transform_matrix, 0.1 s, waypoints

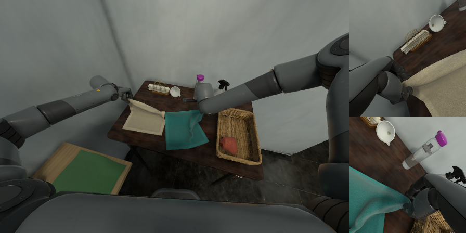R 581 -136 814, -18 -16 -97, 97 -17 -15, 0, tips 16 42 122, 24 56 124, 6 57 124, -13 53 121. L 648 329 812, -3 -1 -100, -97 24 3, 0, tips 16 -42 121, 25 -58 124, 6 -60 123, -13 -55 121. Base. Head 3 53. Camera 125 4 1357, 60 3 -80, 5 -100 0
right matrix: 0.142 0.974 -0.176 0.581 0.973 -0.170 -0.156 -0.136 -0.182 -0.149 -0.972 0.814; gripper: 0.000; thumb: 0.016 0.042 0.122; index: 0.024 0.056 0.124; middle: 0.006 0.057 0.124; ring: -0.013 0.053 0.121
left matrix: -0.239 -0.970 -0.032 0.648 -0.971 0.240 -0.012 0.329 0.020 0.028 -0.999 0.812; gripper: 0.000; thumb: 0.016 -0.042 0.121; index: 0.025 -0.058 0.124; middle: 0.006 -0.060 0.123; ring: -0.013 -0.055 0.121
base: 0.000 0.000 0.000
head: 0.049 0.921

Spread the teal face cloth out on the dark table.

right matrix: 0.194 0.972 -0.132 0.605 0.965 -0.213 -0.155 -0.138 -0.179 -0.097 -0.979 0.791; thumb: 0.018 0.049 0.119; index: 0.024 0.051 0.122; middle: 0.006 0.056 0.123; ring: -0.013 0.054 0.121
left matrix: -0.206 -0.979 -0.005 0.675 -0.979 0.206 -0.012 0.327 0.013 0.003 -1.000 0.790; thumb: 0.018 -0.048 0.119; index: 0.024 -0.053 0.122; middle: 0.006 -0.059 0.123; ring: -0.013 -0.056 0.121
base: 0.000 0.000 -0.001
head: 0.044 0.912
